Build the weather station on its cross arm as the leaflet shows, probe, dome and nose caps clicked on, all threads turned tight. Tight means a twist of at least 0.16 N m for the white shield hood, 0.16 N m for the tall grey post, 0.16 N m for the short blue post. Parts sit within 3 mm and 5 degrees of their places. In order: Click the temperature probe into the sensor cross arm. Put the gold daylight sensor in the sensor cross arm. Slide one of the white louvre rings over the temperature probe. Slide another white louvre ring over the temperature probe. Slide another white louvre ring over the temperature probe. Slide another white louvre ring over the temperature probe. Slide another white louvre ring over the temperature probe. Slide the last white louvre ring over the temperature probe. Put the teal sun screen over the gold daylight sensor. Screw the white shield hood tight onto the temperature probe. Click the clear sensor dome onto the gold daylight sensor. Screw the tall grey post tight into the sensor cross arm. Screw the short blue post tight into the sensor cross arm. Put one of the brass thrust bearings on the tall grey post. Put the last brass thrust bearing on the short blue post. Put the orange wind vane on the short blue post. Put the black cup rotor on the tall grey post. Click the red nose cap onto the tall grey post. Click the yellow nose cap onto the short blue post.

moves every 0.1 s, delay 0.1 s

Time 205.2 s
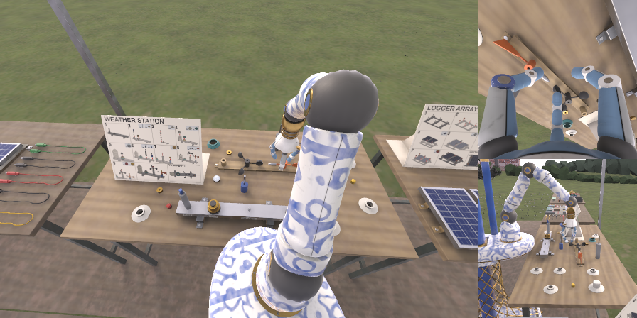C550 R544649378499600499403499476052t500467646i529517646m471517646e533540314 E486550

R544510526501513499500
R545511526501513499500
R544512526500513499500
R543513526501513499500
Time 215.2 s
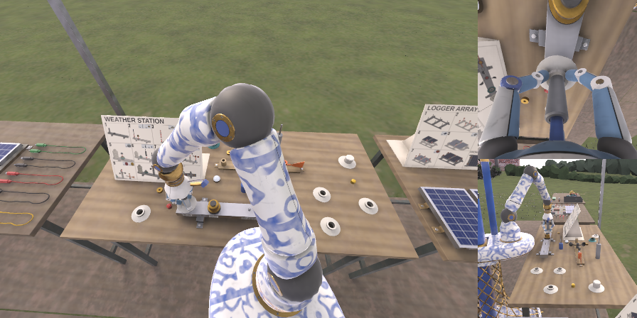C550 R444661335500600500459500409029t500477646i520511646m482511646e496542309 E486550

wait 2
Rt500507498i490494496m509495496
Rt500499500i499500500m501500500
Ri501500500m499501500
Rt500499500i501501500m499501500
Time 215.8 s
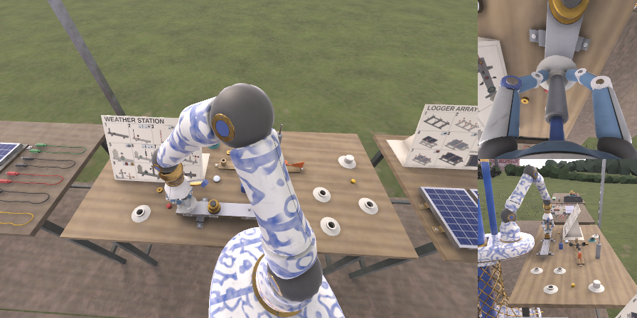C550 R444661335500600500459500409032t500475647i521512647m481511647e496542309 E486550

Rt500499500i501501500m498501500
R500498500t500498500i502501500m498501500
R500486500t500493500i506503500m493504500
R501472500t500495500i505503500m493504500
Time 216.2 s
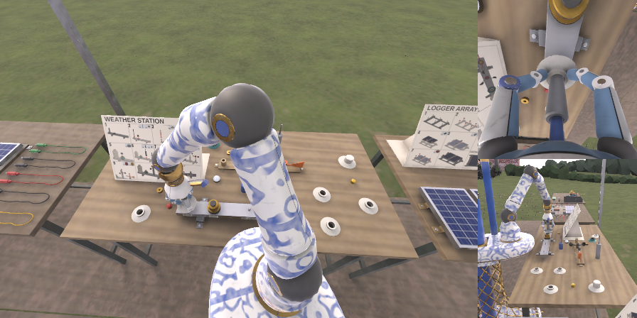C550 R444660335500600500459500409036t500473647i523513647m479512647e497541308 E486550

R504459501500501500500
R507452503500502500500
R513450505499504500500
R520451507499507500500
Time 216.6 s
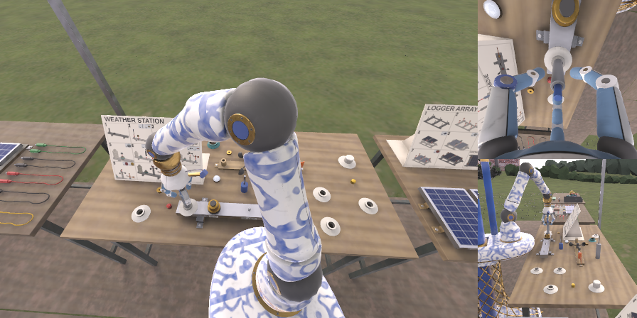C550 R446641336500600501457501410048t500469647i528516647m473516647e506534299 E486550

R529457509499509500500
R537466511500512499500
R545477514500514499500
R549487516499516499500
